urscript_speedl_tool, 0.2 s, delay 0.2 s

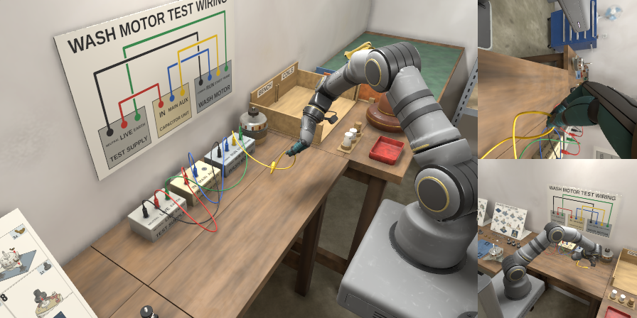R 153 612 854, -56 83 7, -12 0 -99, 0, tips 11 34 106, 15 41 105, 3 40 106. Base. Camera 742, 0 60 80, 100 0 0

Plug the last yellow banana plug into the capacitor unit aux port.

speedl(in_tool([-0.112, 0.130, -0.033, -0.26, 0.00, -0.44]), a=5)
rq_move(255)
set_thumb([0.000, 0.000, 0.000])
set_index([0.000, 0.000, 0.000])
set_middle([0.000, 0.000, 0.000])
set_base([0.000, 0.000, 0.00])
